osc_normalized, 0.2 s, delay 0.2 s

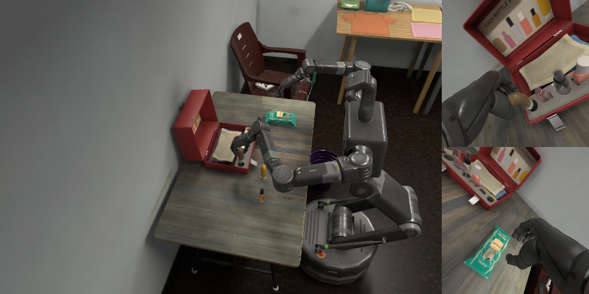R 410 -442 920, 0 0 -100, 98 20 0, 41, tips 15 19 124, 21 74 125, 4 75 125, -13 75 122, -28 77 110. L 604 29 875, 0 -1 -100, -100 0 0, 24, tips 15 -26 124, 21 -64 125, 3 -65 125, -13 -58 122, -28 -60 110. Base. Camera 335 1354 2257, 19 -68 -71, -97 -24 -4

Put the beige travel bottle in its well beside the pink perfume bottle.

[0.000, 0.000, 0.000, 0.000, 0.000, 0.000, 0.15, 0.000, 0.000, 0.000, 0.000, 0.000, 0.000, 0.000, 0.000, 0.000, 0.000, 0.000, 0.000, 0.000, 0.000, 0.000, -0.002, -0.002, -0.017, 0.000, 0.000, 0.000, 0.81, 0.000, 0.000, 0.000, 0.000, 0.000, 0.000, 0.000, 0.000, 0.000, 0.000, 0.000, 0.000, 0.000, 0.000, 0.000, 0.000, 0.000, 0.000]
